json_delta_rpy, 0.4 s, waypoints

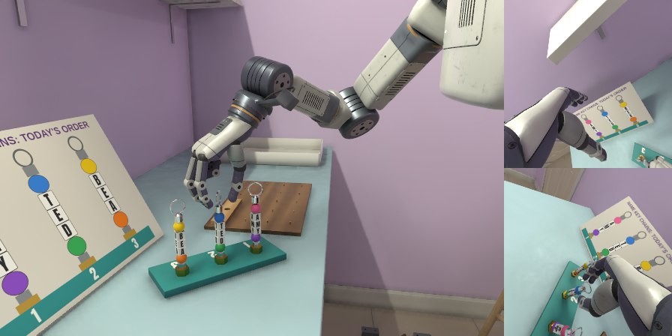R 473 -50 140, 0 -1 -100, 78 62 -1, 32, tips 15 23 124, 24 70 126, 6 71 125, -10 40 64, -22 40 57. L 624 -19 495, 0 0 -100, -100 0 0, 96, tips 15 12 123, 21 -106 124, 4 -106 125, -13 -107 122, -28 -104 102. Camera 281 565 364, 21 -94 -26, -98 -21 -2

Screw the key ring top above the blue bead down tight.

{"right": {"position": {"x": 1.0, "y": -0.6, "z": 0.6}, "rotation": {"roll": 0.7, "pitch": -0.3, "yaw": 50.4}, "grip": 0.34, "thumb": {"thumb_x": 0.0, "thumb_y": -0.5, "thumb_z": 0.0}, "index": {"index_x": 0.0, "index_y": 0.8, "index_z": 0.0}, "middle": {"middle_x": 0.0, "middle_y": 0.2, "middle_z": 0.0}, "ring": {"ring_x": 0.0, "ring_y": 0.2, "ring_z": 1.6}, "little": {"little_x": 0.8, "little_y": -0.3, "little_z": 1.5}}, "left": {"position": {"x": 0.2, "y": 0.3, "z": -0.3}}}
